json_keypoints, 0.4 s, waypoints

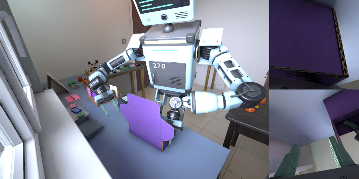R 516 -173 150, 24 72 -65, -91 39 10, 56. L 462 146 23, 51 0 -86, 12 99 7, 15. Base. Camera 944 280 552, -76 -51 -41, -53 85 -7
{"right": {"points": [488.0, -259.6, 227.6, 551.2, -188.1, 145.6, 481.6, -158.1, 153.5]}, "left": {"points": [400.6, 145.8, 125.8, 464.4, 163.0, 24.1, 460.1, 128.3, 21.6]}, "base": [0.0, 0.0, 0.000]}

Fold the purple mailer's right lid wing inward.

{"right": {"points": [499.6, -232.8, 214.2, 554.7, -141.2, 147.7, 479.7, -127.9, 147.5]}, "left": {"points": [398.9, 146.1, 112.3, 465.2, 163.6, 12.3, 461.1, 129.0, 9.6]}, "base": [0.0, 0.1, 0.000]}
